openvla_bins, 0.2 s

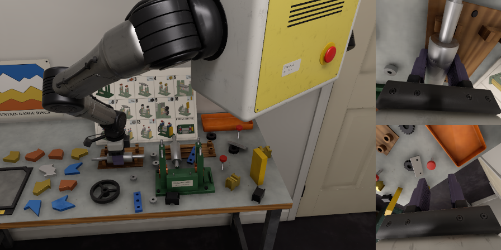R 202 -119 1287, 1 82 57, 43 -52 74, 35. L -261 124 1221, 0 82 58, -9 -58 81, 38. Base. Camera 830, -1 -82 -57

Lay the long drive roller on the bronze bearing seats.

128 128 128 128 128 128 94 128 119 122 128 128 128 75 128 128 128
